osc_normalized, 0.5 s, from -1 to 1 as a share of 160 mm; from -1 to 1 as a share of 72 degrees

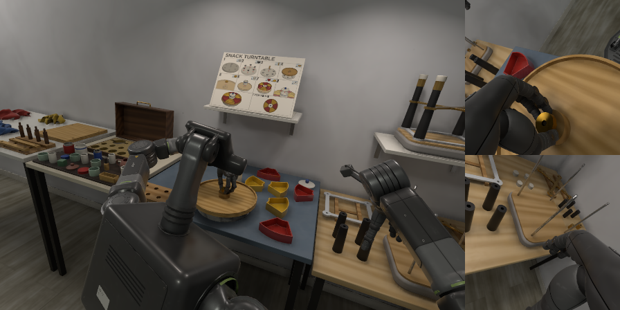R 519 -328 195, 0 0 -100, 92 -39 0, 96, tips 15 -12 123, 21 106 124, 4 106 125, -13 107 122, -28 104 102. L 540 241 85, 0 0 -100, 15 99 0, 21, tips 19 -27 124, 24 -62 125, 5 -63 125, -10 -42 56, -22 -42 51. Base. Camera -129 -358 594, 71 61 -37, 67 -74 8

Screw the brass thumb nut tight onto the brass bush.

[0.003, -0.002, -0.002, 0.000, 0.000, 0.000, -1.00, 0.000, 0.000, 0.000, 0.000, 0.000, 0.000, 0.000, 0.000, 0.000, 0.000, 0.000, 0.000, 0.000, 0.000, 0.000, -0.002, 0.004, 0.005, -0.006, 0.000, -0.573, 0.88, -0.010, 0.004, -0.001, 0.000, 0.000, 0.000, 0.000, 0.000, 0.000, 0.003, -0.009, -0.003, 0.000, 0.000, 0.000, 0.000, 0.000, 0.000]
